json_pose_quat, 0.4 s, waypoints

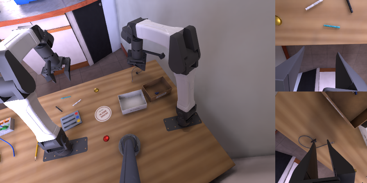R 392 -170 106, 2 0 -100, -94 33 -2, 28. L 396 296 111, 0 -1 -100, 4 100 -1, 75. Camera -92 -16 632, 52 -12 -84, -23 -97 0
{"right": {"position": [0.392, -0.170, 0.106], "rotation": [0.009, -0.579, 0.815, -0.007], "gripper": 0.028}, "left": {"position": [0.396, 0.296, 0.111], "rotation": [0.002, -0.018, -1.000, 0.003], "gripper": 0.075}}

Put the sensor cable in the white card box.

{"right": {"position": [0.451, -0.146, 0.102], "rotation": [0.040, -0.781, 0.622, -0.025]}}
